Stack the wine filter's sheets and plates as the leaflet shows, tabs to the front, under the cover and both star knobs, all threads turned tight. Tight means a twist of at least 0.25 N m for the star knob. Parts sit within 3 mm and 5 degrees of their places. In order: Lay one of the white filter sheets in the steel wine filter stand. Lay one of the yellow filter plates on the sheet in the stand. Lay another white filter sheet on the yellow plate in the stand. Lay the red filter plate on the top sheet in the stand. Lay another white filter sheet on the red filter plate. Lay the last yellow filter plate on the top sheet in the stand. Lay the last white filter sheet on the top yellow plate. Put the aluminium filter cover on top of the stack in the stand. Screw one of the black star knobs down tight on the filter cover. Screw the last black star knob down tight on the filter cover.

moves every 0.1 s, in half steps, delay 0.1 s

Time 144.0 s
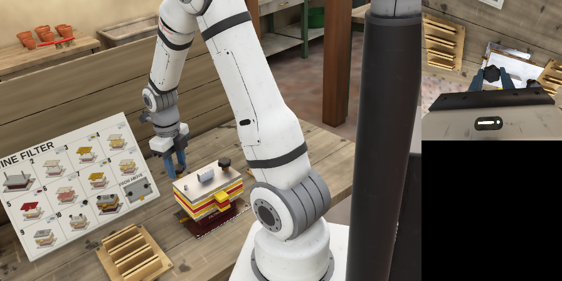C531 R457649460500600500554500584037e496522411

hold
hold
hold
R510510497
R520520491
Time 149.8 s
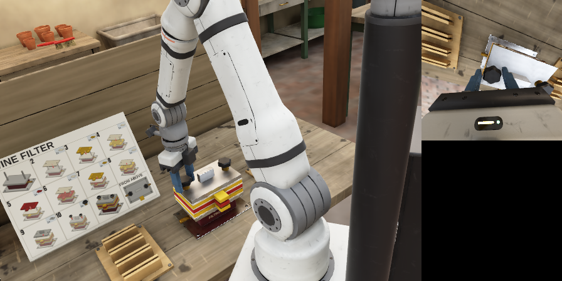C531 R461658456500600500553500585047e494524414

R500496500
R500494500
hold
hold
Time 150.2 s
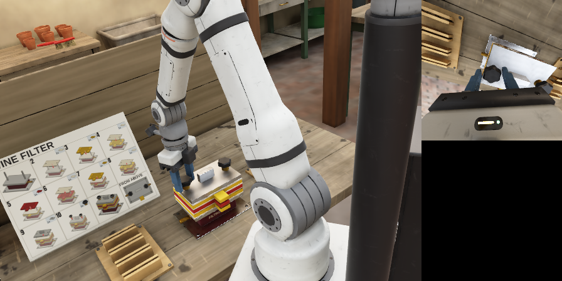C531 R461657456500600500553500585047e495523414

hold
R500500500500500500481
hold
hold
hold
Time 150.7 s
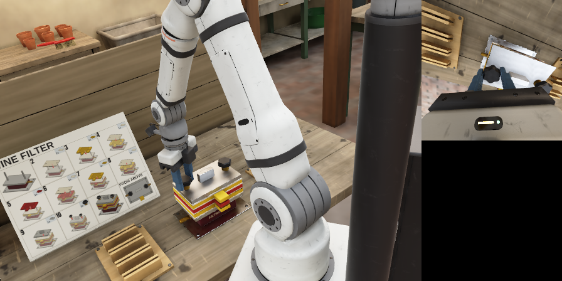C531 R461657456500600500553500585037e495523414

hold
hold
R499500498500524500500
R499500498500568500500
R499500498500602500500
